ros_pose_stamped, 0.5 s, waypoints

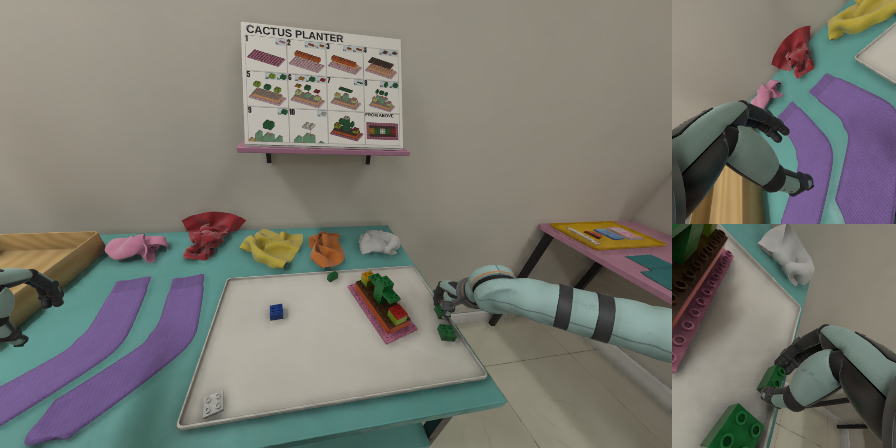R 515 -417 26, 0 0 -100, 96 -26 0, 27, tips 13 19 104, 17 58 105, 3 58 105. L 522 336 187, 0 0 -100, -100 -8 0, 53, tips 13 -6 104, 18 -72 106, 3 -72 105. Base. Head -15 18. Camera 209 -24 502, 83 -24 -51, -25 -97 6
right_pose: {position: {x: 0.5154, y: -0.4169, z: 0.0262}, orientation: {x: 0.795, y: 0.607, z: -0.001, w: 0.001}}
right_gripper: {position: 0.0267}
right_thumb: {thumb_x: 0.0127, thumb_y: 0.0187, thumb_z: 0.1042}
right_index: {index_x: 0.0174, index_y: 0.0576, index_z: 0.1051}
right_middle: {middle_x: 0.0029, middle_y: 0.0583, middle_z: 0.1051}
left_pose: {position: {x: 0.5218, y: 0.3355, z: 0.1867}, orientation: {x: -0.735, y: 0.678, z: 0.000, w: 0.000}}
left_gripper: {position: 0.0529}
left_thumb: {thumb_x: 0.0126, thumb_y: -0.0063, thumb_z: 0.1044}
left_index: {index_x: 0.0178, index_y: -0.0717, index_z: 0.1056}
left_middle: {middle_x: 0.0034, middle_y: -0.0719, middle_z: 0.1053}
base: {forward: 0.0000, left: 0.0000, turn_left: 0.000}
head: {pan: -0.257, tilt: 0.310}

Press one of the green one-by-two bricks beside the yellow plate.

right_pose: {position: {x: 0.5225, y: -0.4053, z: 0.0662}, orientation: {x: 0.818, y: 0.575, z: -0.001, w: 0.001}}
right_gripper: {position: 0.0118}
right_thumb: {thumb_x: 0.0137, thumb_y: 0.0343, thumb_z: 0.1005}
right_index: {index_x: 0.0170, index_y: 0.0467, index_z: 0.1022}
right_middle: {middle_x: 0.0032, middle_y: 0.0530, middle_z: 0.1037}
left_pose: {position: {x: 0.5218, y: 0.3356, z: 0.1867}, orientation: {x: -0.735, y: 0.678, z: 0.000, w: 0.001}}
left_gripper: {position: 0.0530}
left_thumb: {thumb_x: 0.0128, thumb_y: -0.0070, thumb_z: 0.1048}
left_index: {index_x: 0.0177, index_y: -0.0722, index_z: 0.1056}
left_middle: {middle_x: 0.0035, middle_y: -0.0721, middle_z: 0.1053}
base: {forward: 0.0001, left: 0.0000, turn_left: 0.000}
head: {pan: -0.257, tilt: 0.311}
